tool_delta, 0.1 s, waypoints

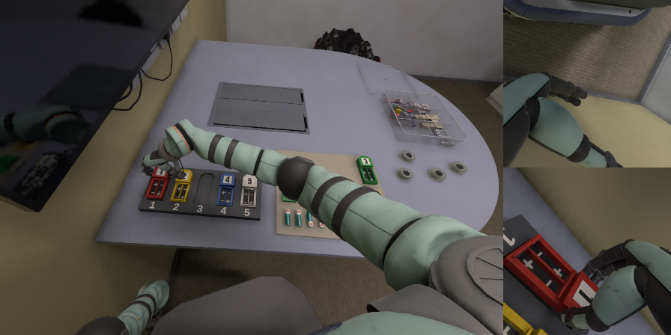R -259 530 343, -8 100 6, -100 -8 5, 40, tips 13 13 104, 18 65 105, 3 66 105. L -301 859 -137, -35 5 -94, -21 -98 2, 81, tips 13 10 103, 18 -89 104, 3 -90 105. Base. Head -17 46. Camera 1326, 4 81 58, 100 -5 0

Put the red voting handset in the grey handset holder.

R502499508507504500486t502529492i499480495m500489498 L501500500500500500500 B500500500 E501500
